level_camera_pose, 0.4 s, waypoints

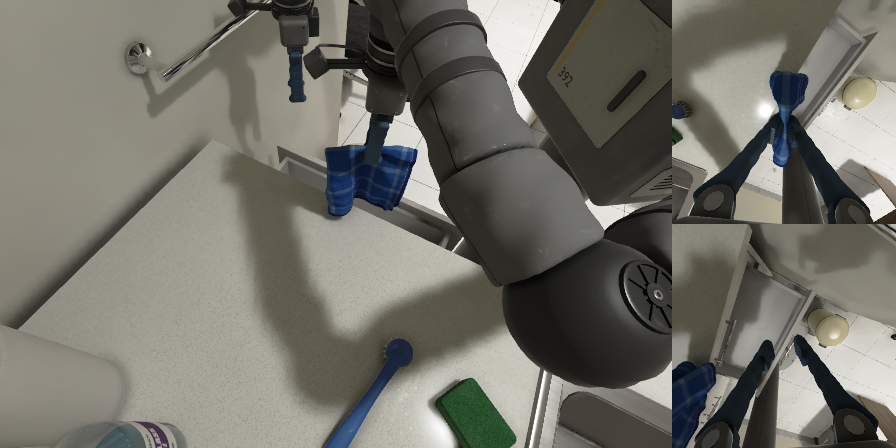R -58 467 606, 0 100 0, -13 0 99, 32. L 80 411 382, 0 100 0, 12 0 99, 3. Camera 1471, 4 86 51, 100 -5 0
R486617401500600500487500599032 L520603346500600500512500599003

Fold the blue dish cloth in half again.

L524613351500600500545500589005
